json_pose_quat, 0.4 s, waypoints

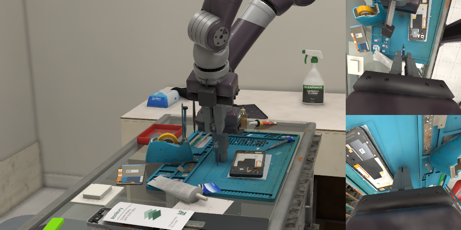R 463 125 17, 0 -14 -99, 100 -1 0, 2. L 433 289 143, 6 -34 -94, -100 2 -7, 14. Base. Camera 122 1414 486, 33 -91 -26, -94 -33 -3
{"right": {"position": [0.463, 0.125, 0.017], "rotation": [0.050, 0.709, 0.701, -0.049], "gripper": 0.002}, "left": {"position": [0.433, 0.289, 0.143], "rotation": [0.099, 0.685, -0.707, 0.146], "gripper": 0.014}, "base": [0.000, 0.000, 0.000]}

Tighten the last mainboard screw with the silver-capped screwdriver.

{"right": {"position": [0.463, 0.125, 0.016], "gripper": 0.006}, "left": {"gripper": 0.000}}
